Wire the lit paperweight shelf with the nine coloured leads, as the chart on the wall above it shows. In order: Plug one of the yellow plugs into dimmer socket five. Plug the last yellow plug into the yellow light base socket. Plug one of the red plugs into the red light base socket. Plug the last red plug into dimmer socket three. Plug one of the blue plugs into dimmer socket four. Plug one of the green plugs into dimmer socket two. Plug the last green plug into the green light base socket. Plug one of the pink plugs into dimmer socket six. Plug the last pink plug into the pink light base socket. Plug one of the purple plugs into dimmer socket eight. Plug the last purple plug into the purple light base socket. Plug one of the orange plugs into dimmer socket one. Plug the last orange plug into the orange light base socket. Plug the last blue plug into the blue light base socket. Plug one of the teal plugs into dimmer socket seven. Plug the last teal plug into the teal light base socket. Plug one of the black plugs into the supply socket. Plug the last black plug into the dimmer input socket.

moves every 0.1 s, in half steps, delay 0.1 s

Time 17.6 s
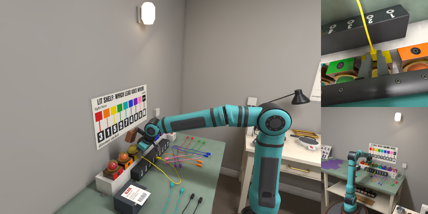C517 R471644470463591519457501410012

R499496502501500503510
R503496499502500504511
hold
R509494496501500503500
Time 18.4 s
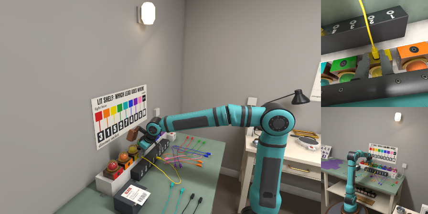C517 R474641470461590519456500410023

R606480583500530500500
R611496605500538500500
R613512618500544500500
R612518622500548500500
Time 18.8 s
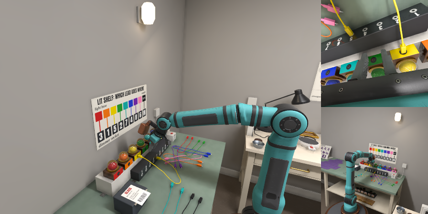C517 R490638483465590525442500418030

R613520625503554499500
R612518622503558499500
R611518624503562499500
R611520624501562498500
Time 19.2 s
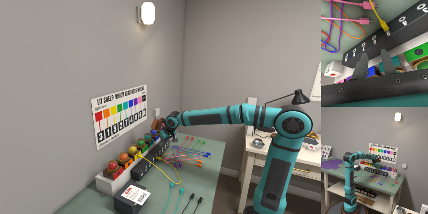C517 R511642506475590535418499443030

R611520624501564498500
R611520624501564498500
R614520623503564499500
R613518625504564498500
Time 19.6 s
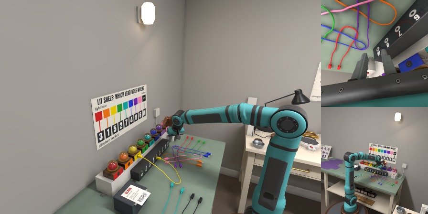C517 R529646527489590541403499476030

R611520624504562498500
R611520624501560498500
R611520624501556498500
R611520624501552498500
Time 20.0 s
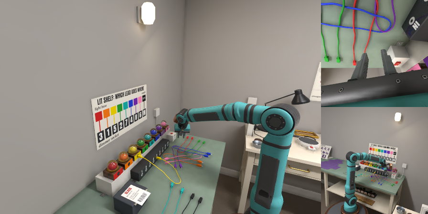C517 R545649545502590543400499506030

R609518620502546497500
R605520615502540497500
R591522600501530498500
R576524583501522498500
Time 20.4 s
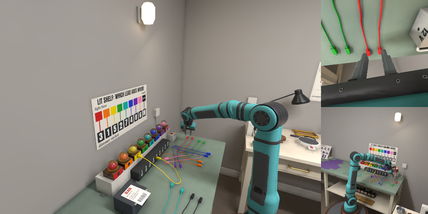C517 R564653567514590541406500533030

R554526557
R533524535
R515518517503502499500
hold
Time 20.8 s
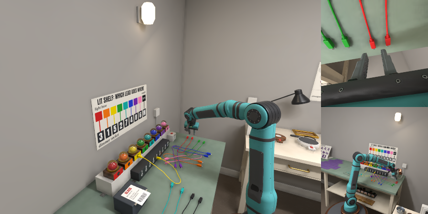C517 R571657574516590540408500538030

hold
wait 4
R498496496
hold
hold
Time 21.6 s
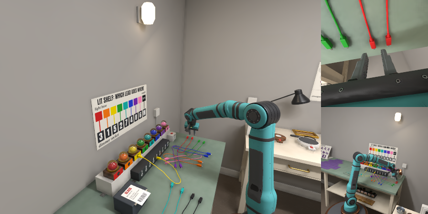C517 R571658575517590541408500538030

R500498496
hold
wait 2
R503510502500502500500
R506526506
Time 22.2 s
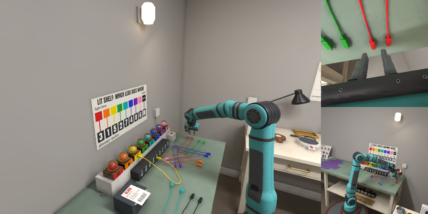C517 R571658575517590541408500538030

R506542509497502501500
R506548509
R504542505
R502530501
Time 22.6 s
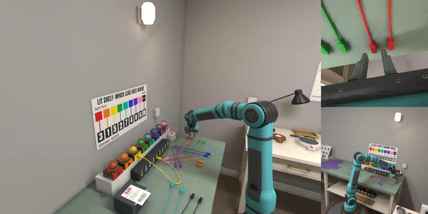C517 R572663576517590540408500539030

R501516498
hold
hold
R499496497500500500470
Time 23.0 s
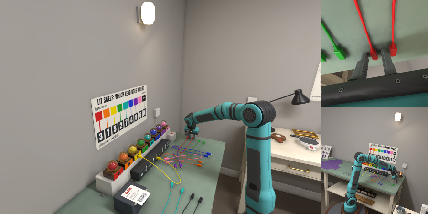C517 R572668577517590539408500539030

R499496497
hold
hold
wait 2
R499480494
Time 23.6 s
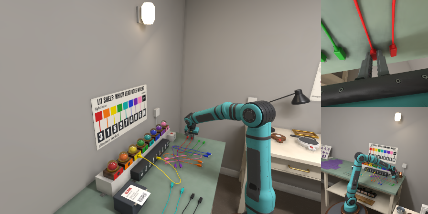C517 R572668577517590539408500539012

R496462491
R494434487502498501500
R491414485500494500500
R485390483500480500500
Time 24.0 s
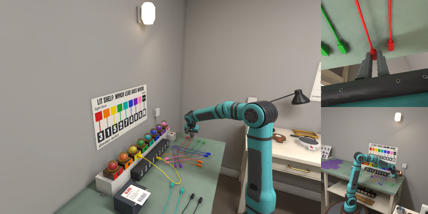C517 R571659575516590540408500538012

R475370487501464498500
R466348490504444500500
R459336498507428500500
R456332503513416501500
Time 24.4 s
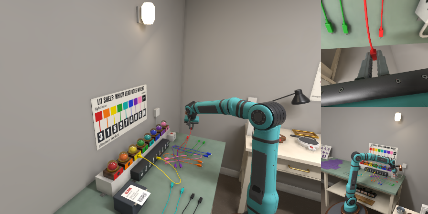C517 R566636574505590544401500512012

R455334505518410502500
R457336504523408505500
R461340502525410509500
R466340502528410515500
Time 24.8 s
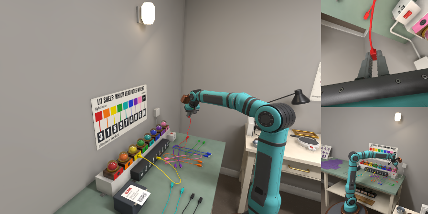C517 R559610575479585549408500461012

R468336501528412520500
R473330502529414525500
R476322501527420531500
R478318501527434536500
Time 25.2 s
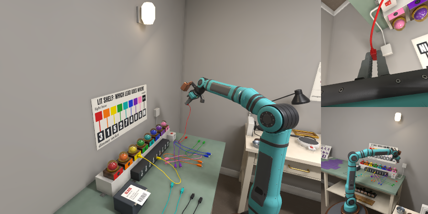C517 R554586575451575545433500426012

R481316500523450538500
R484320499522470537500
R486328500518484535500
R487342499514494530500
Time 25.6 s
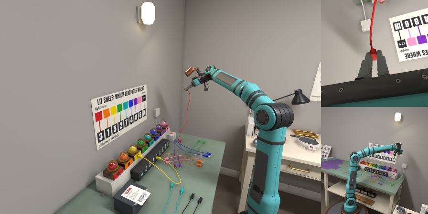C517 R551557575426556537455500411012

R488356500512498526500
R489374498511500521500
R491390499508500517500
R493410500506500513500
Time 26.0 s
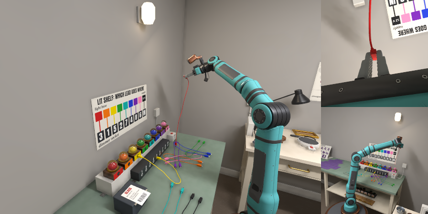C517 R549533575419543539457501410012

R494426499504500509500
R497442498
R498456496502500504500
hold
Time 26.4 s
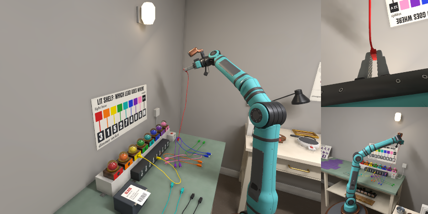C517 R548521576417538540457500410012

hold
R499494497
hold
hold
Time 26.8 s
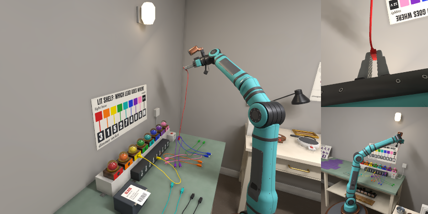C517 R548520576416537540457500410012

hold
hold
hold
R501496494
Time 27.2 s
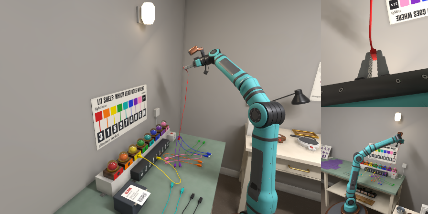C517 R548520576416537540457500410012

hold
hold
R500498496
hold
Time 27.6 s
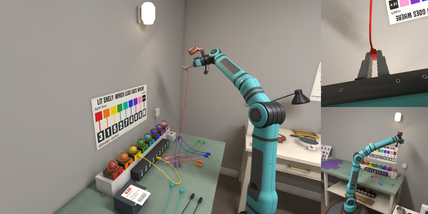C517 R548520576416538540457500410012

hold
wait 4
R500470496
R500444493
R501426479
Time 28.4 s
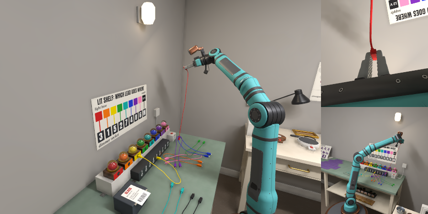C517 R548516576416538540457500410012

R499422460
R500426432
R501432408
R502438395
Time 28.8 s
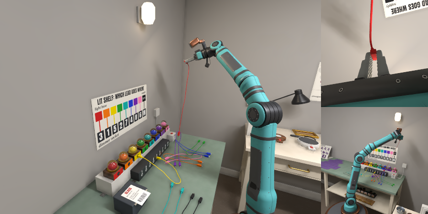C517 R548506569416538540457500410012

R503442391
R503450391
R501456392
R501462390
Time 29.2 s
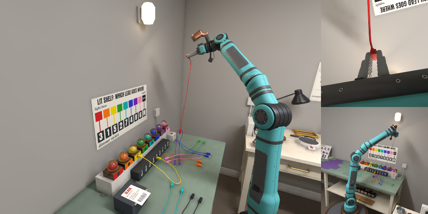C517 R549497552416537540457500410012

R501468390
R501474390
R501478390
R503484391
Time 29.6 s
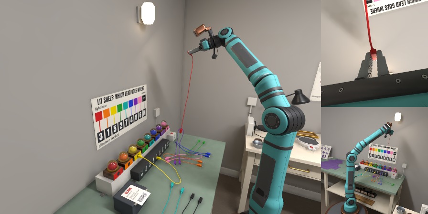C517 R549492534416537540457500410012

R503490391
R503496391
R503502391
R503508391
